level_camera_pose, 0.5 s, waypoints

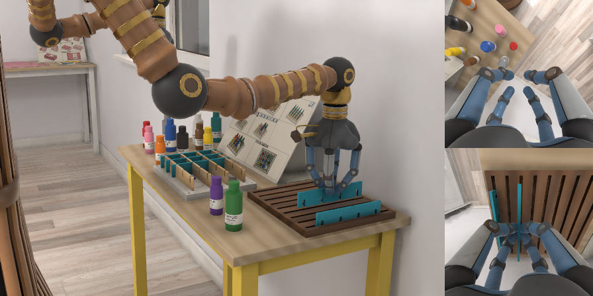R 271 448 1217, 1 100 0, 34 0 94, 7, tips 0 -14 177, 13 2 178, 1 13 177, -12 -2 177. L -257 269 1937, -9 99 -5, -95 -11 -31, 37, tips 0 28 179, 28 0 179, 0 -28 179, -28 0 179. Base. Camera 1351, 0 27 96, 100 0 0
R568612554501600500534500594007t500500500i500500500m500500500r500500500 L436567734491599495405489469037t500500500i500500500m500500500r500500500 B500500500

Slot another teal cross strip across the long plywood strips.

R545608572500600500534500594000t500510494i484495490m497484490r514506491
